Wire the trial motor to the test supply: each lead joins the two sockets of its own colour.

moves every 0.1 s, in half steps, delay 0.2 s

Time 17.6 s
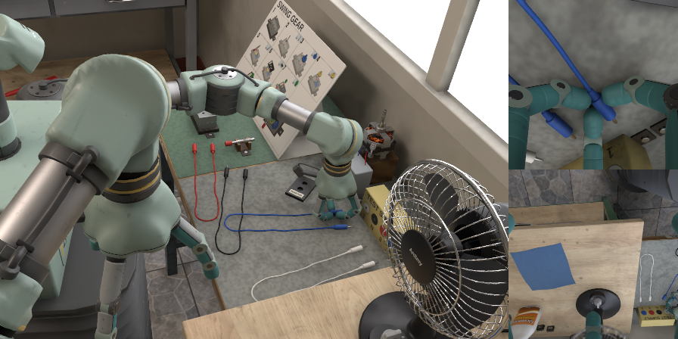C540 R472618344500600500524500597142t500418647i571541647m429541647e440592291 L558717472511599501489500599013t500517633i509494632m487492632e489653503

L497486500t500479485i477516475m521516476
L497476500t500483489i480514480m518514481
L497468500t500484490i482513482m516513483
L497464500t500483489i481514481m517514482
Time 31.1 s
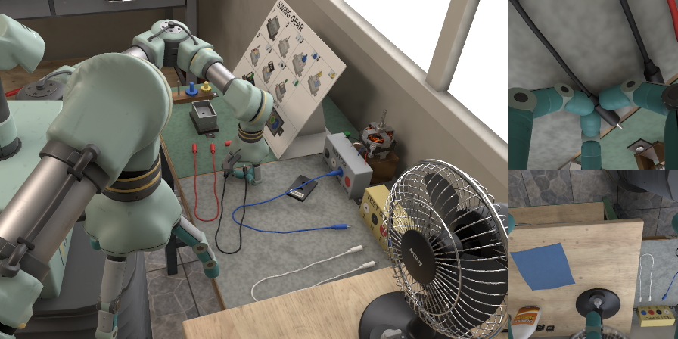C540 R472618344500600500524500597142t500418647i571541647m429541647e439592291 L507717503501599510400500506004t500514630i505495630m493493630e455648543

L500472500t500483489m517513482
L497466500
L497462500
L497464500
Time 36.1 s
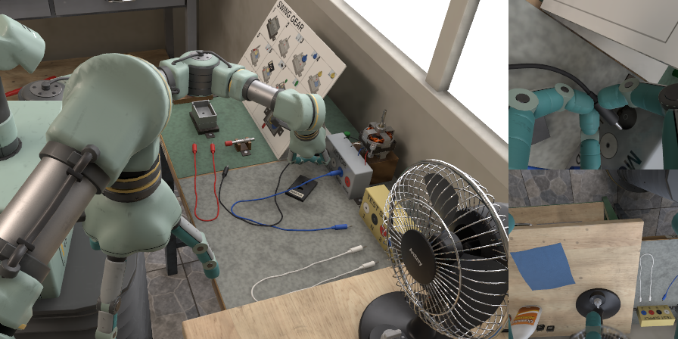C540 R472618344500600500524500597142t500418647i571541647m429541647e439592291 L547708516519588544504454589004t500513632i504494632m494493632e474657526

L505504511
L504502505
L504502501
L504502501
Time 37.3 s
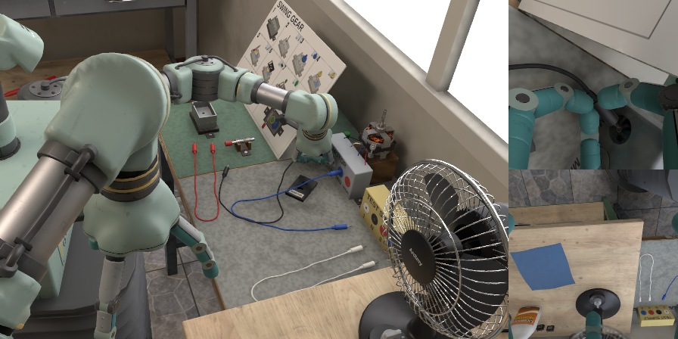C540 R472618344500600500524500597142t500418647i571541647m429541647e439592291 L549710519513589544507455589004t500513632i505494632m494492632e478658522

hold
hold
L503492495502496487500
L506488492501492474500
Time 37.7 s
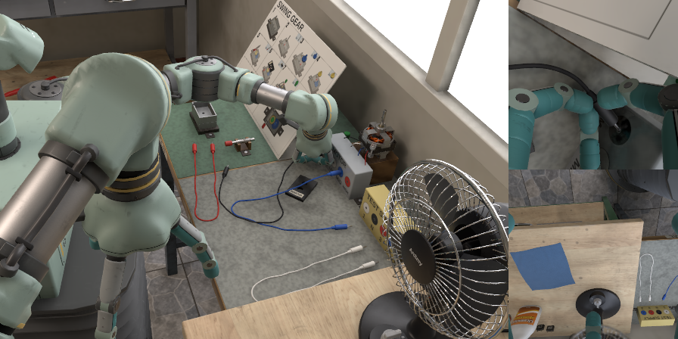C540 R472618344500600500524500597142t500418647i571541647m429541647e440592291 L549711519513589544506455589004t500513632i505494632m495492632e478658522

L506484487504490463500
L508480486503492461500
L509480484506494460500i472519465m524519467
L509480484506494460500t500475479i472519464m524519467
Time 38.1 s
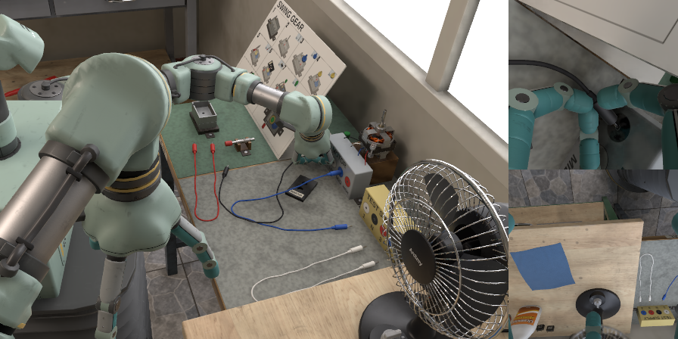C540 R472618344500600500524500597142t500418647i571541647m429541647e440592291 L550710519520587546499454589004t500513632i505494632m495492632e475659524

L510484485507494459500i471519464
L511486488508496461500m524519466
L511488491509496467500
L511488495507496473500t500474477
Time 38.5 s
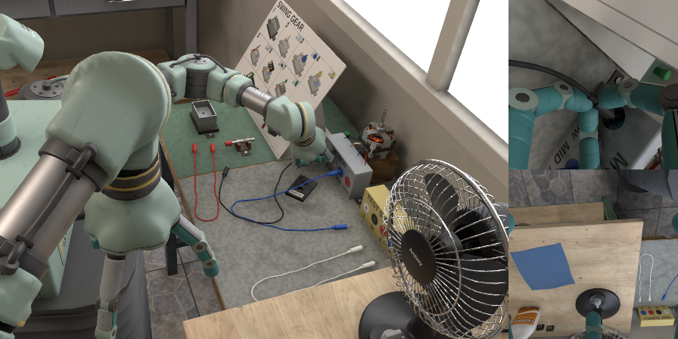C540 R472618344500600500524500597142t500418647i571541647m429541647e440592292 L551709517535579550485452587004t500513633i506495633m496492632e472660528

L513488499507494480500
L513490502504494483500
L515492503504494488500
L515492506504496491500
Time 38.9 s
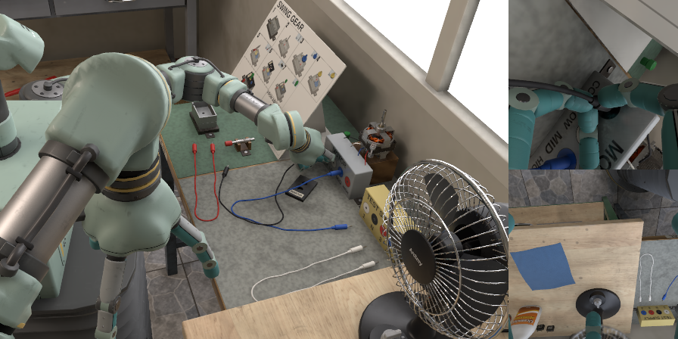C540 R472618344500600500524500597142t500418647i571541647m429541647e440592291 L552708516545571554475452584004t500513633i506495633m497492632e471663529

L517492507503498492500
L521492508
hold
hold
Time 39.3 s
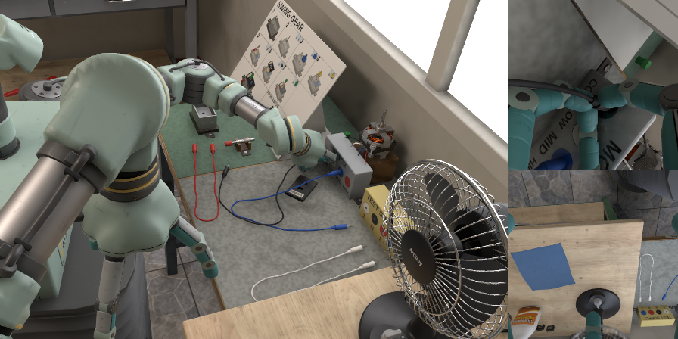C540 R472618344500600500524500597142t500418647i571541647m429541647e440592291 L553708517547568557471452582004t500513633i506495632m497492632e471664528

Lm523519467
hold
hold
L513492507t500474478i470518466m522519468
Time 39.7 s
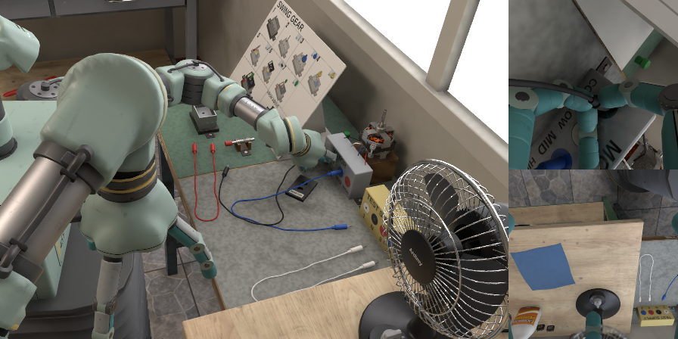C540 R472618344500600500524500597142t500418647i571541647m429541647e440592292 L554708517547567557470452582004t500514633i507495632m498492632e472664527

L507492505t500480484i477514476m517516478
L502492504503502495500t500492494i493505493m502507493
L499492502502502494500t500502499i506497500m490500500
L497492500503504492500t500503500i508496501m488499502
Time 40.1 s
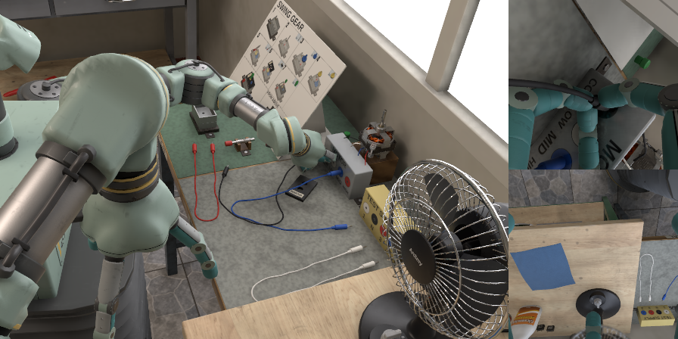C540 R472618344500600500524500597142t500418647i571541647m429541647e440592292 L554708517548567557470452582004t500514633i507495632m498492632e472664527

L496490499503504492500t500503500m488500502
L493484495i505498501m491499502
L495476489i502499500m491500502
L497470480m492500502
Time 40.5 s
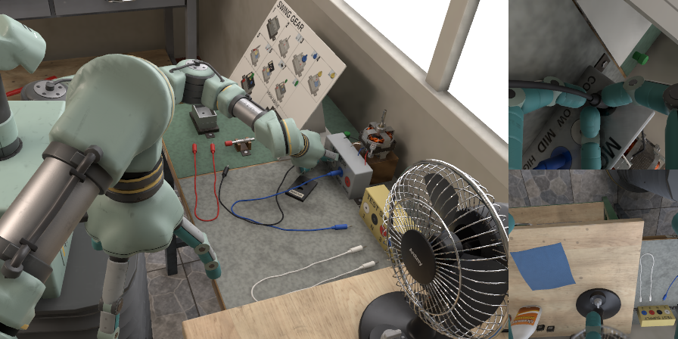C540 R473618344499600500525500597142t500418647i571541647m429541647e440592291 L554708517551564557470451582015t500517633i514492633m490492631e471665529

L500466468t500499500i499500500m493500502
L499464453
L498462444t500504500i504498500m493497501
L488460452t500507500i506497500m496496500
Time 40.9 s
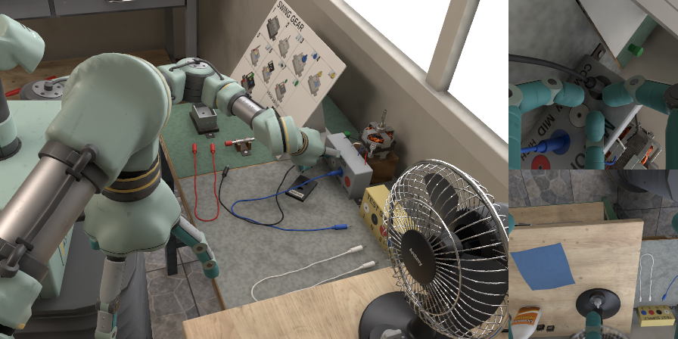C540 R472618344500600500524500597142t500418647i571541647m429541647e439592291 L554703513552564557470451582020t500517633i515491632m482492633e471663528

L478456465i506497500m499497499
L467446467494500501500
L466438454489498502500
L485444425477496505500
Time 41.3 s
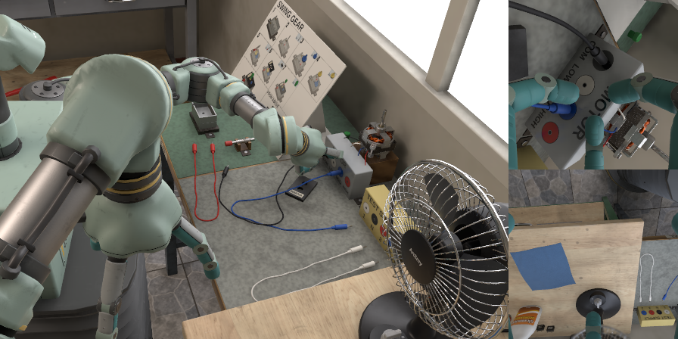C540 R473618344500600500524500597142t500418647i571541647m429541647e439592291 L552697506552564557470451582032t500523633i520489633m478488633e474661525

L511464398466494510500
L534480380459492513500
L546490373454492514500
L548492370452492515500e554498403
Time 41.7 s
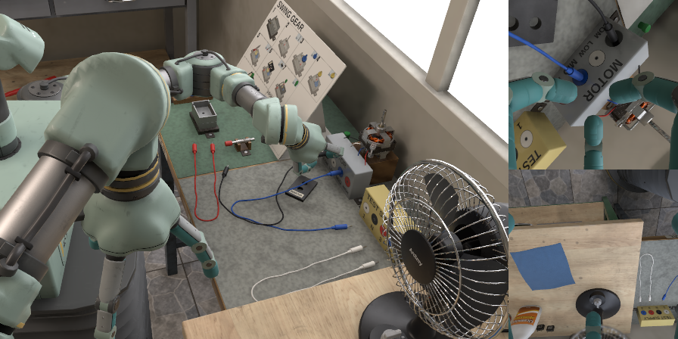C540 R472618344500600500524500597142t500418647i571541647m429541647e439592291 L550690493549572549469462587032t500524633i521488633m479488633e478654522

Re500496503 L548496370452492515500e552502399
L546506373453490518500
L543522378456490520500
L536536391461490521500
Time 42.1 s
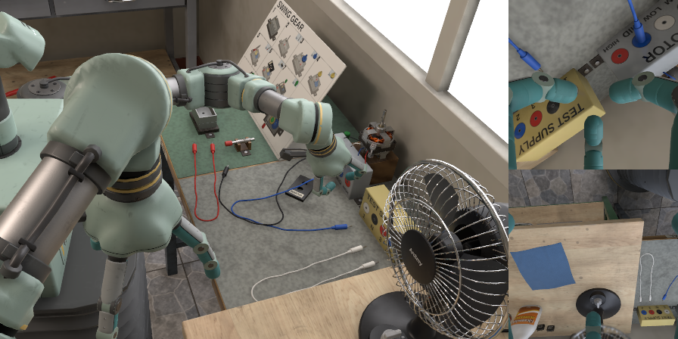C540 R473618344500600500524500597142t500418647i571541647m429541647e440591291 L558689472540587530467482593032t500524633i521488633m479488633e487652507

L531552404467490523500
L524568421474490523500
L518574434478492524500
L510566451484494518500
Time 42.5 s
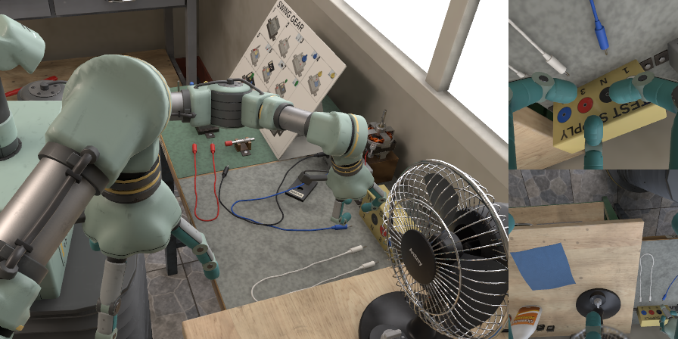C540 R472618344500600500524500597142t500418647i571541647m429541647e439591291 L565696453526596513463498593032t500524633i521488633m479488633e493654490

L504550466488496514500
L500528483
L497512493
hold
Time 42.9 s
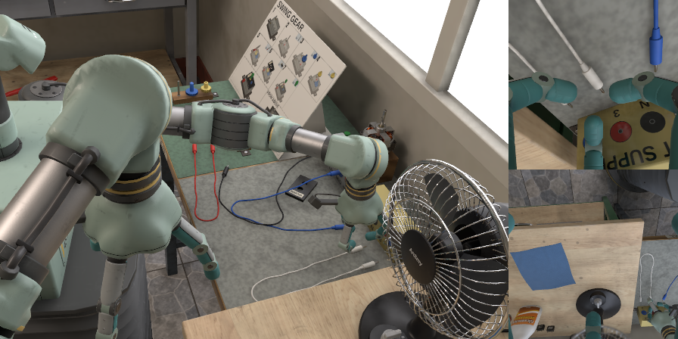C540 R473618344500600500524500597142t500418647i571541647m429541647e439591291 L567707445515599505459502591032t500524633i521488633m479488633e495657476

hold
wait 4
L497496505
hold
L495496504
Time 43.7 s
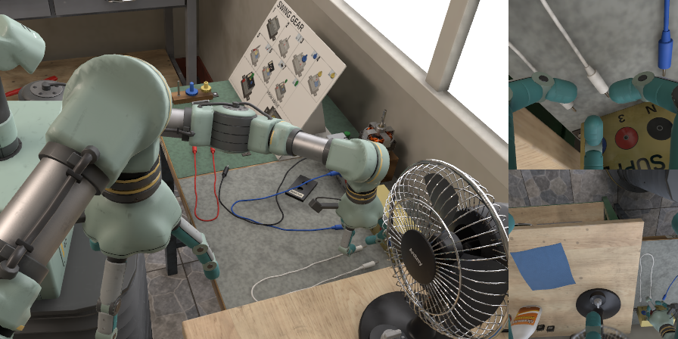C540 R472618344500600500524500597142t500418647i571541647m429541647e439591291 L567708444515599504459503591032t500524633i521488633m479488633e495658474

hold
hold
hold
L496512499
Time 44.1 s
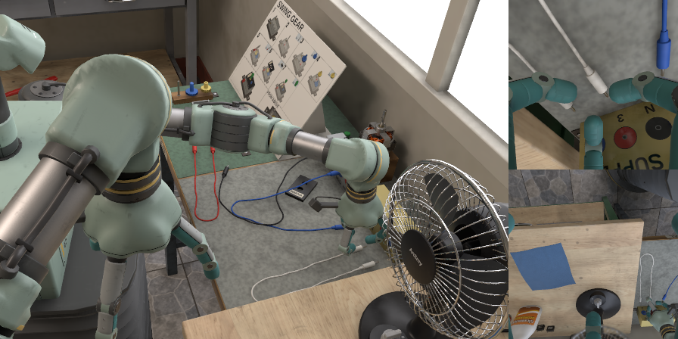C540 R472618344500600500524500597142t500418647i571541647m429541647e439591291 L567708444515599504459503591032t500524633i521488633m479488633e495658474

L496526499
L497540498
L496540499
L496534499
L496522502
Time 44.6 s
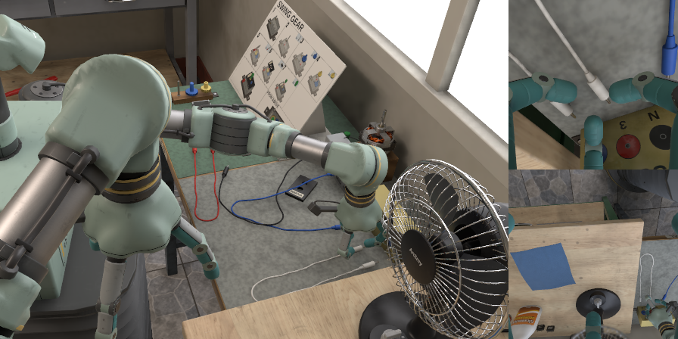C540 R472618344500600500524500597142t500418647i571541647m429541647e439591291 L567711444515599504459503591032t500524633i521488633m479488633e495660474

L496512502
hold
hold
Lt500495500i497502500m504502500
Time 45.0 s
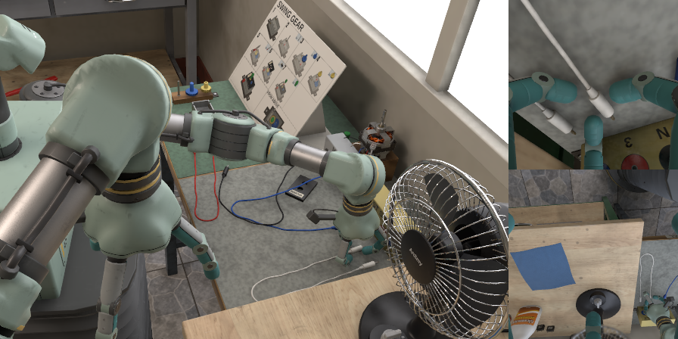C540 R472618344500600500524500597142t500418647i571541647m429541647e439591291 L567716444515599504459503591032t500524633i521488633m479488633e495663474

Lt500494500i496502501m505502500
hold
Lt500496500i496502500m505503500
Lt500497500i496502500m504503500
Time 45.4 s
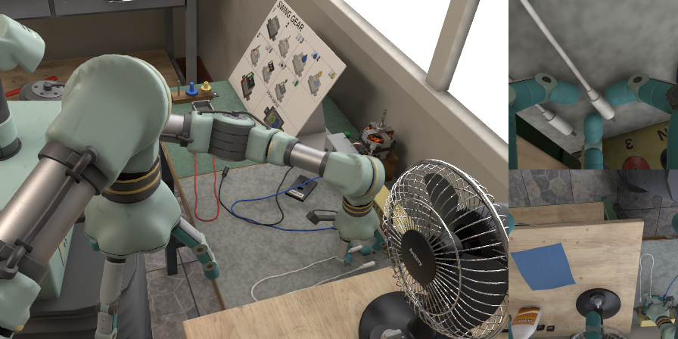C540 R472618344500600500524500597142t500418647i571541647m429541647e439591292 L566717443515599504459503591027t500520633i519489632m481489633e495663474

Lt500497500i496503500m504503500
Lt500496500i496502500m505503500
Lt500501500i496502501m501500500
Li496502500
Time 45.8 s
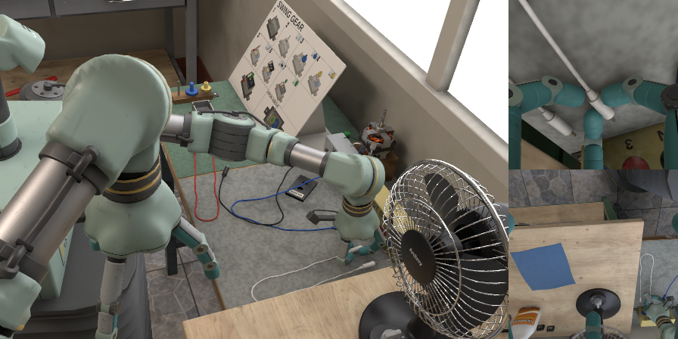C540 R472618344500600500524500597142t500418647i571541647m429541647e439591292 L567717444515599504459503591016t500516633i514492632m486492633e495663474

Li496503500m499500499
Li495503500
Lt500499500i500501500m501501500
Lt500490494i489507491m513508491
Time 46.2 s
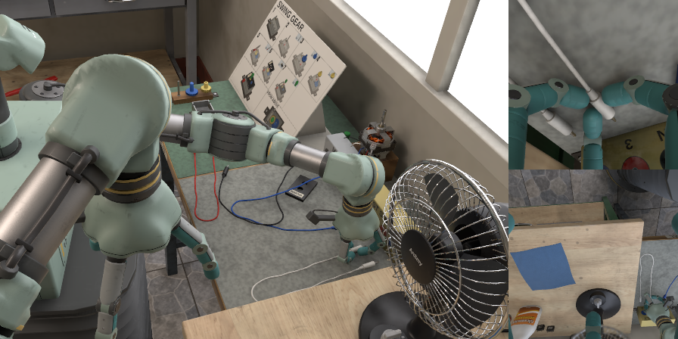C540 R472618344500600500524500597142t500418647i571541647m429541647e439591292 L567717444515599504459503591014t500517633i510494633m487492633e495663474

Lt500481486i480512478m523513479
Lt500476480i474516468m527516469
L496490502t500478482i477516472m521516474
L496482502t500480487i479515477m518516480
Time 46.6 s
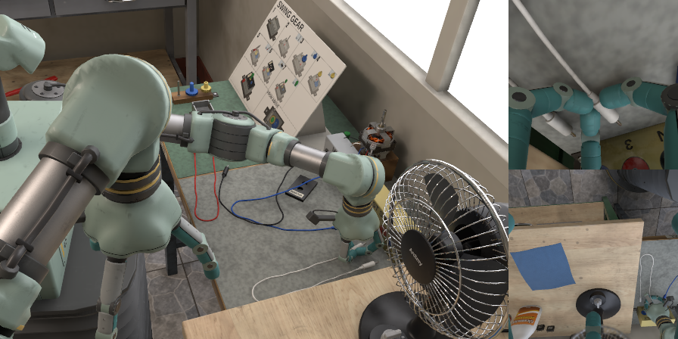C540 R472618344500600500524500597142t500418647i571541647m429541647e439591292 L567717444515599504459503591005t500514631i506494630m494493630e495663474

L497472500t500484490i482513482m516514483
L497464500
L496462499t500483489i481514481m517514482
L496464502
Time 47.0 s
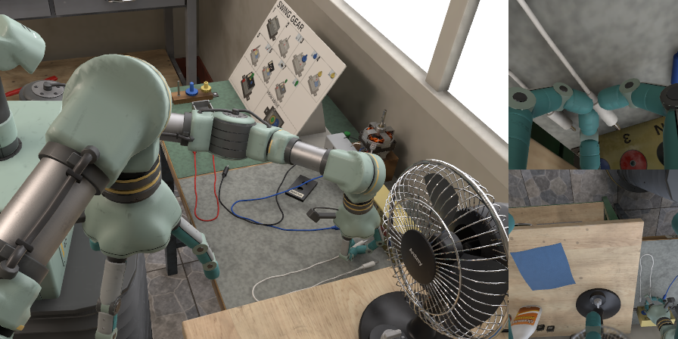C540 R472618344500600500524500597142t500418647i571541647m429541647e439591291 L567714444515599504459503591004t500513631i506494631m495492630e495662474

L496474502
L496484502
hold
hold
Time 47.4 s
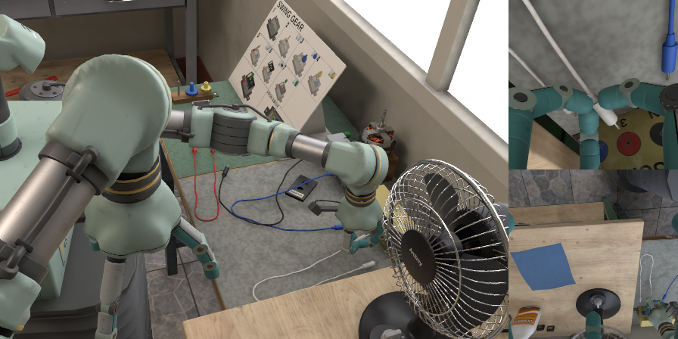C540 R472618344500600500524500597142t500418647i571541647m429541647e439591291 L567710444515599504459503591004t500513631i505494631m495492631e495659474

hold
L489486502498506496500
L481474499497512490500
L467450498493522483500
L453430496490532473500
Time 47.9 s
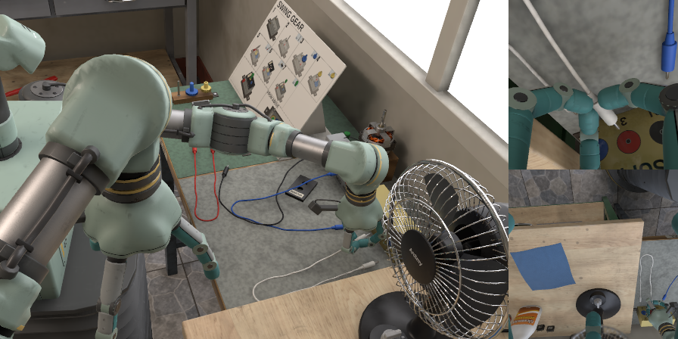C540 R472618344500600500524500597142t500418647i571541647m429541647e439591291 L566709443515599504460503591004t500513631i505494631m495492631e495659474

L439406493488542465500t500481487i479515478m518515479
L427388489491548457500t500478484i476516472m522517474
L418372484495552452500t500476481i474517467m524518469
L415360481499552450500i474518467
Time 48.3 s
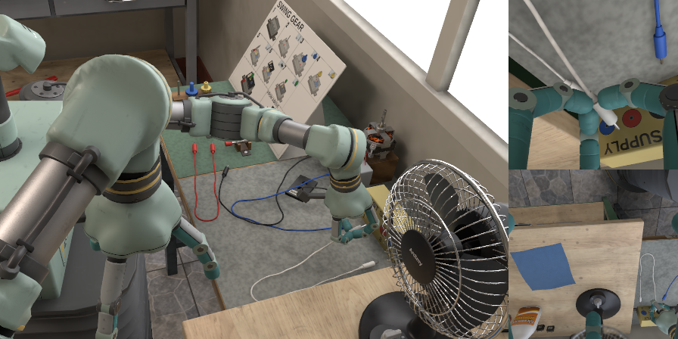C540 R472618344500600500524500597142t500418647i571541647m429541647e439591292 L561700442528596496475511596004t500513631i505494631m495492631e493660490

L413354480503550451500m524519469
L415350478505546452500
L416348477508542454500e485442538
L416348477509538457500e489432522
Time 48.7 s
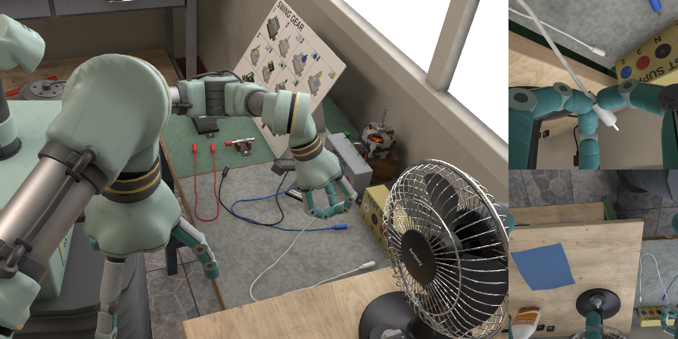C540 R472618344500600500524500597142t500418647i571541647m429541647e439591291 L549678439550585483507515599004t500512631i505494632m495492631e488656505

L417350475507536463500e490430517
L419350476502532467500e488422514
L422360479495530472500i474518468m523519470e486432512
L426368479489526477500t500480485i477516474m520517476e486442512
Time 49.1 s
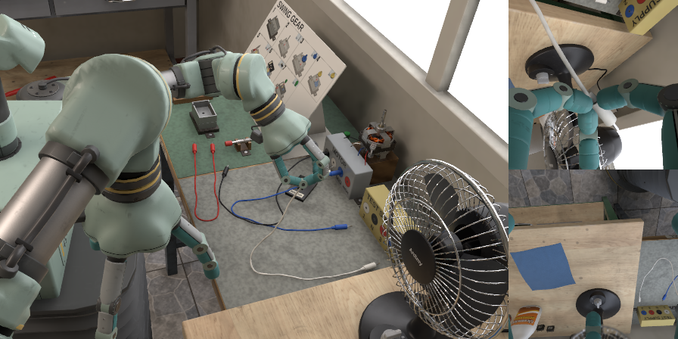C540 R472618344500600500524500597142t500418647i571541647m429541647e439591291 L536654435565571474532506595004t500512632i506494632m495492631e485645510

L431382480484524481500t500482488i479515479m518516480e489458509
L434388482479522485500e490466507
L436394484477522488500t500482487i479515478
L437396485473522490500
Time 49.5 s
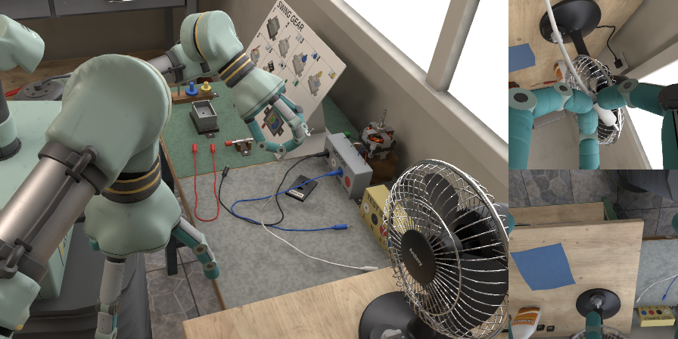C540 R472618344500600500524500597142t500418647i571541647m429541647e439591292 L524631431569560461547504588004t500512632i506494632m495492632e483634512

L437398485467522491500
L437398482463524493500
L438400483463522493500e503502495
L440404484465522494500m518516479
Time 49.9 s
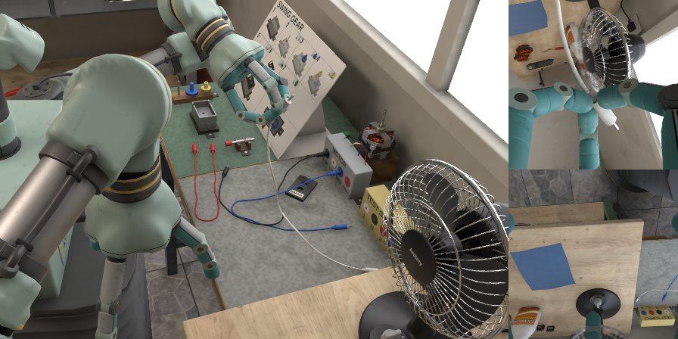C540 R472618344500600500524500597142t500418647i571541647m429541647e439591291 L514614427567549444558513581004t500513632i505494632m495492632e481629514

L449420486469518495500
L461440489476514495500
L475462494485508497500
hold
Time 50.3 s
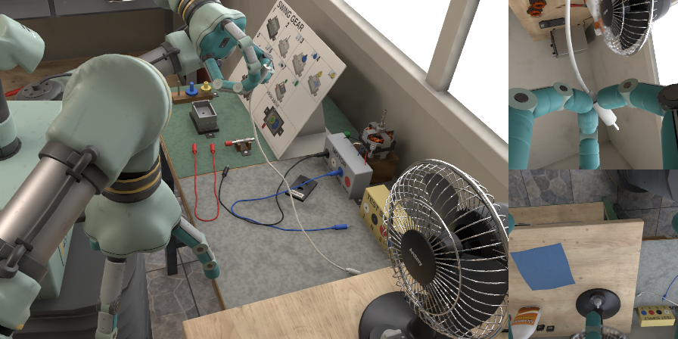C540 R472618344500600500524500597142t500418647i571541647m429541647e439591292 L504599424561534428567526569004t500513632i505494632m495492632e481628513

L493492500496502499500
hold
hold
hold
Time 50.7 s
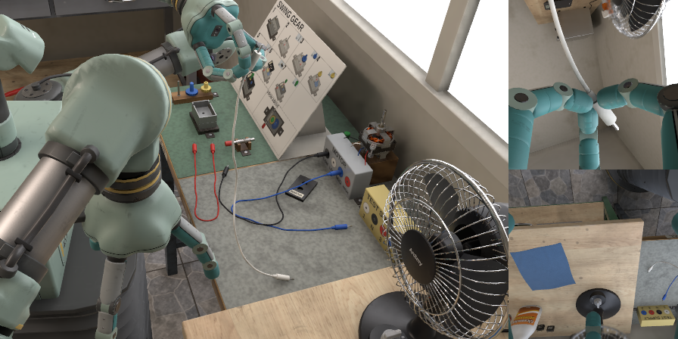C540 R472618344500600500524500597142t500418647i571541647m429541647e439591292 L502594423559529424570530565004t500513632i505494632m495492632e481628513

hold
hold
hold
L497500500
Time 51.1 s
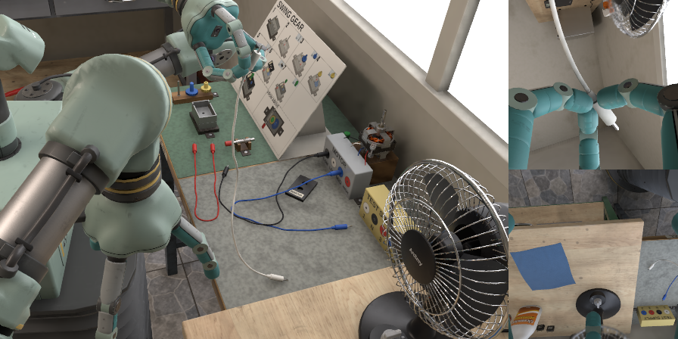C540 R472618344500600500524500597142t500418647i571541647m429541647e439591292 L502594423558528424570530565004t500513632i505494632m495492632e482629513

hold
hold
hold
hold
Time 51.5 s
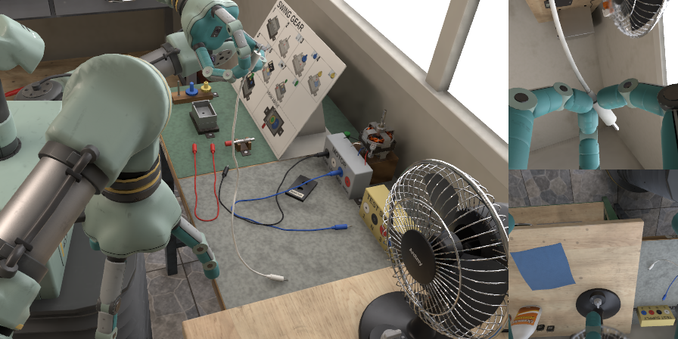C540 R472618344500600500524500597142t500418647i571541647m429541647e439591292 L502594423558528424570530565004t500513632i505494632m495492632e482629513

L495504511505498503500
L491512523510496507500
L486526544518490516500
L480542562527486521500
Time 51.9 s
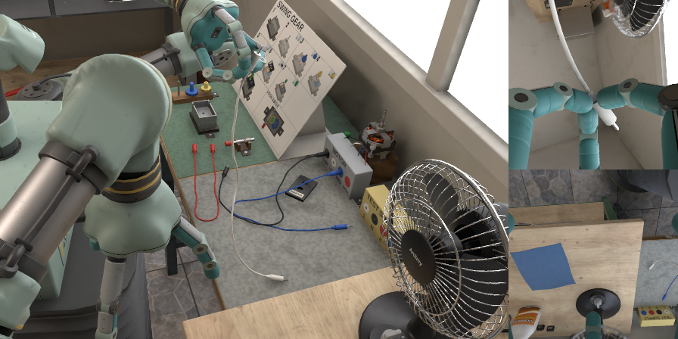C540 R472618344500600500524500597142t500418647i571541647m429541647e439591292 L502595423558529424570530565004t500513632i505494632m495492632e481629513

L477562584535482527500e440464563
L478580600540480533500t500480484i477516473m520517475
L483594610540478533500t500478482i475517470m522518471
L492602615537476534500t500476479i473518465m524519467
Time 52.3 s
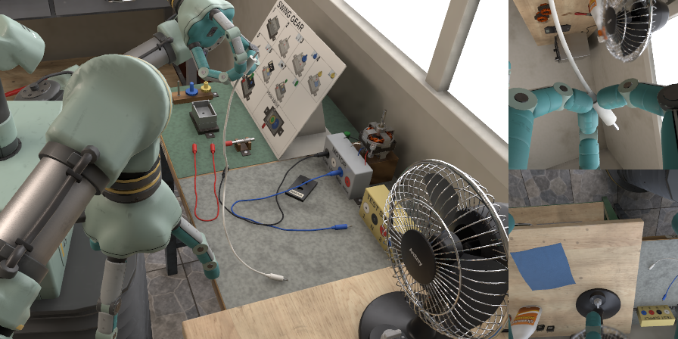C540 R472618344500600500524500597142t500418647i571541647m429541647e439591292 L499601432559544432562528573004t500513632i505494632m495492632e474624521

L501608616532478530500
L510612613526480529500i473518466
L520616610519484526500t500476480e454570558
L529618607513486524500e458584551
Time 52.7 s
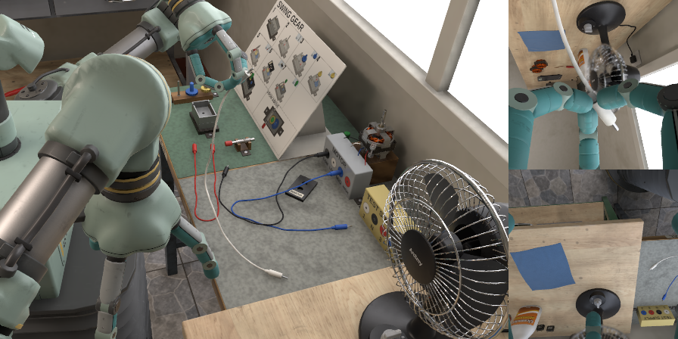C540 R472618344500600500524500597142t500418647i571541647m429541647e439591292 L498618450557567451548521585004t500512632i505494632m495492632e463623533

L540618602511488523500t500479483i476517471m521518473e465588542
L548618598515488523500t500482487i479515478m518516479e471580534
L557616592521488525500e488564516
L562614586525488527500t500481486i478516476m519517477
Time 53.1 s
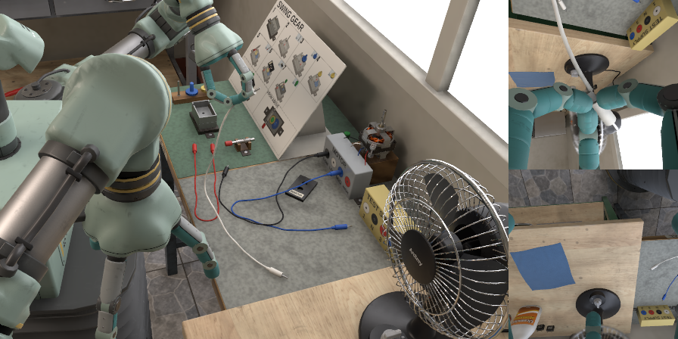C540 R472618344500600500524500597142t500418647i571541647m429541647e439591292 L502638468550578462538520591004t500512632i505494632m495492632e455635542

L569610579531486529500t500479483i476517471m521518473
L574608575536486533500t500477480i474518467m523519469
L579604568542486535500t500476479i473518465m524520467
L584602565546486535500
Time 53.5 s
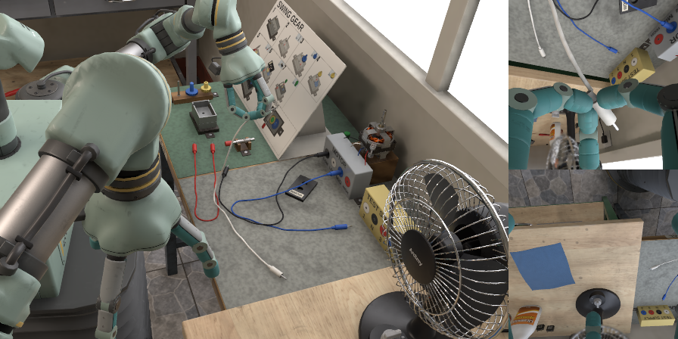C540 R472618344500600500524500597142t500418647i571541647m429541647e439591291 L511655482541587473530515594004t500512632i505494632m495492632e454644544

L588602563549488535500t500476480
L590600559552488534500
L590598557550488533500
L583592552548488529500
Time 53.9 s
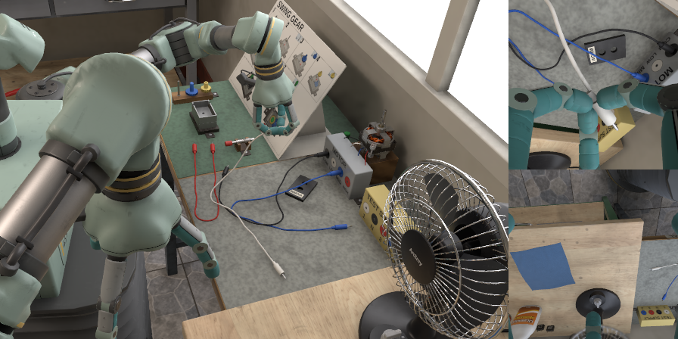C540 R472618344500600500524500597142t500418647i571541647m429541647e439591291 L525675495521598500521495598004t500512632i505494632m495492632e464645537

L570582543538492522500
L559570535528494515500
L549560525517496507500
L543554519509498504500
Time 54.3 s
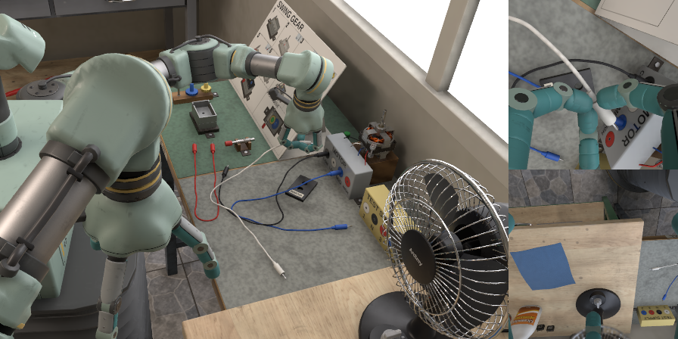C540 R473618344500600500524500597142t500418647i571541647m429541647e439591291 L539691505502596526518474595004t500512632i505494632m495492632e477648523

L536548516506498502500
L529540511
L517526507t500479483i476517471m522518473
Lt500482487i479515478m518516479
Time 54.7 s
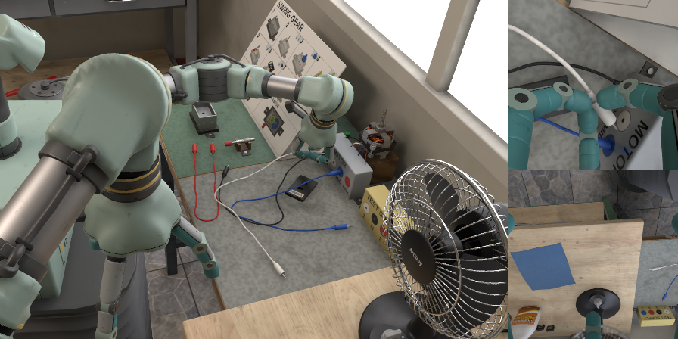C540 R472618344500600500524500597142t500418647i571541647m429541647e439591291 L547701509497594534518467593004t500512632i505494632m495492632e483655514

hold
hold
L497496500
hold
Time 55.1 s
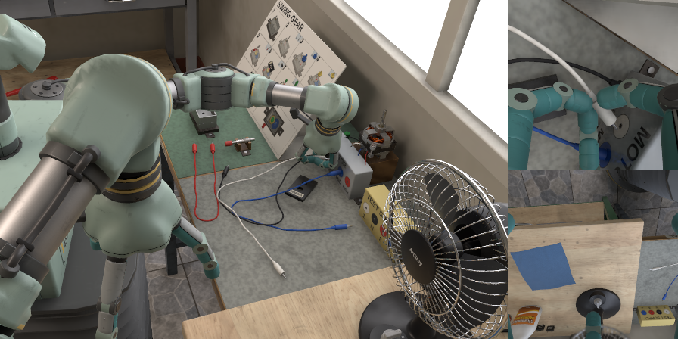C540 R472618344500600500524500597142t500418647i571541647m429541647e439591291 L549705510497594535517466593004t500512632i505494632m495492632e484658512

L500500503
L507506505499502502500
L508510506
L508510506500502503500
L505508503
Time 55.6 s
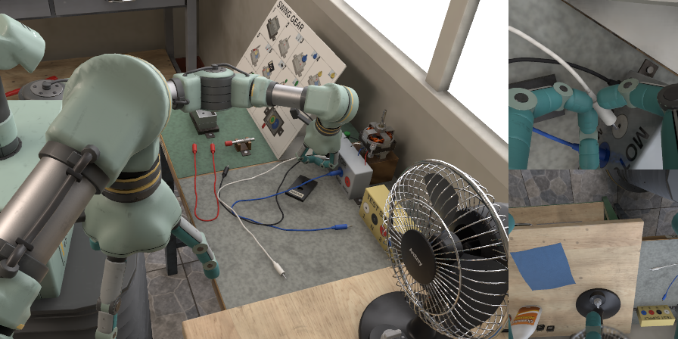C540 R472618344500600500524500597142t500418647i571541647m429541647e439591291 L550705510497594535517466593004t500512632i505494632m495492632e484658511

L503506502
L503504500
L503504500
L503502500
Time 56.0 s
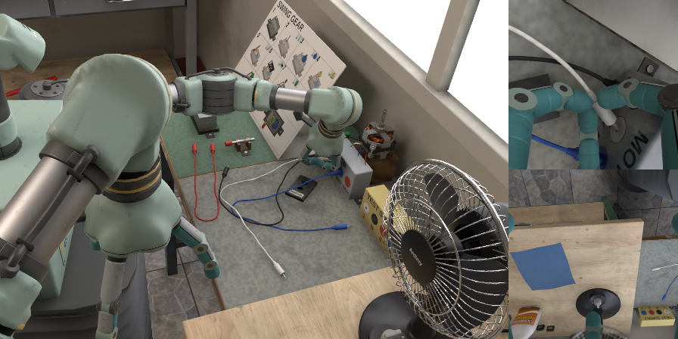C540 R472618344500600500524500597142t500418647i571541647m429541647e439591291 L551707511496594535519466592004t500512632i505494632m495492632e485659509

L504500501
hold
L502498501t500481485i478516475m519517477
Lt500479483i476517471m521518473
